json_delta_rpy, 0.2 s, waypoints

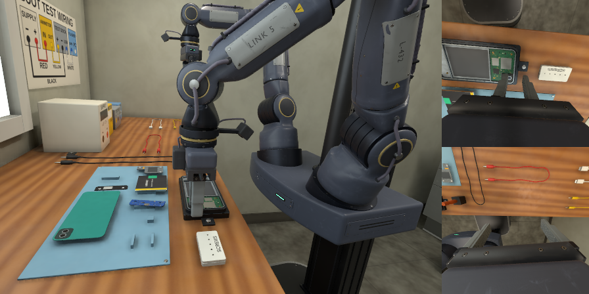R 362 -361 1069, 0 0 -100, 0 -100 0, 110. L 447 171 852, 0 0 -100, 11 99 0, 31. Camera 550 571 1085, -33 -90 -27, -94 32 7

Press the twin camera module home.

{"right": {"position": {"x": -0.1, "y": -0.2, "z": 0.2}, "rotation": {"roll": 0.0, "pitch": -0.1, "yaw": 0.0}}, "left": {"position": {"x": 15.4, "y": -10.3, "z": 11.3}, "rotation": {"roll": 0.2, "pitch": -0.4, "yaw": -2.0}}}
